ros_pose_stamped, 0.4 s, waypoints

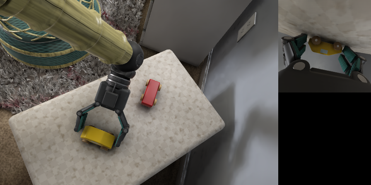R 797 -23 475, 61 -60 -51, 70 71 0, 103. Camera 919 -65 1054, -30 32 -90, 44 88 17
pose: {position: {x: 0.7975, y: -0.0235, z: 0.4750}, orientation: {x: 0.331, y: 0.803, z: -0.186, w: 0.459}}
gripper: {position: 0.1032}

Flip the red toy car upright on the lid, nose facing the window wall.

pose: {position: {x: 0.7962, y: -0.0224, z: 0.4779}, orientation: {x: 0.332, y: 0.804, z: -0.184, w: 0.458}}
gripper: {position: 0.1120}
